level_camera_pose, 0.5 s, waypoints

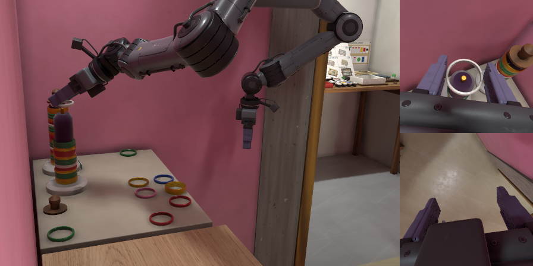R 185 480 1514, 0 100 0, 16 0 99, 94. L -356 262 1152, -81 57 13, 16 0 99, 59. Base. Camera 519, 1 29 96, 100 -3 0
R546620628500600500516500599094 L411565538419557513516500599059 B500500500

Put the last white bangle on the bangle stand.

L411577538419557513515500599054
